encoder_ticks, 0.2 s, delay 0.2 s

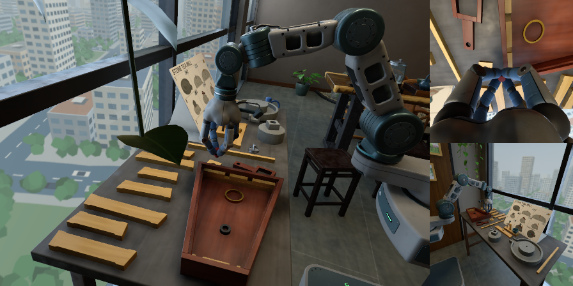R joints 4 -15 29 87 1 64 -35, 652 70 104, 1 0 -100, 71 71 0, 8, tips 0 -12 157, 13 0 157, 0 16 157, -14 0 157. Torso joints 513. Base. Camera 478 739 482, 24 -85 -46, -94 -32 10
2093,1878,2378,3034,2054,2776,1655,8,0,-12,157,13,0,157,0,16,157,-14,0,157,513,0,0,2048

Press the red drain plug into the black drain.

2003,1831,2330,3109,2053,2752,1792,0,0,15,138,-25,0,125,0,-24,125,24,0,126,513,0,0,2048
